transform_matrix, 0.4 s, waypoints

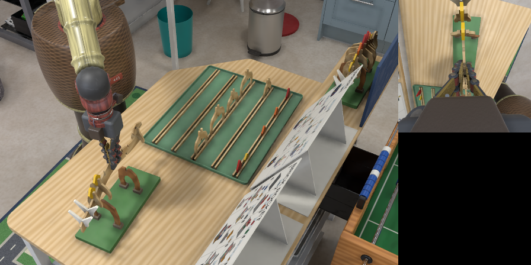R 661 -320 216, -1 1 -100, -89 -45 1, 5. Base. Camera 1472 -710 1171, -53 47 -71, 69 72 -3
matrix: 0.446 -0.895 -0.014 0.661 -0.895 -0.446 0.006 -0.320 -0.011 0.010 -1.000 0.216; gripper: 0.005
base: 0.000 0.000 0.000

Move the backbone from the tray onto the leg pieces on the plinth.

matrix: 0.354 -0.935 -0.006 0.665 -0.935 -0.354 0.001 -0.338 -0.003 0.005 -1.000 0.186; gripper: 0.000
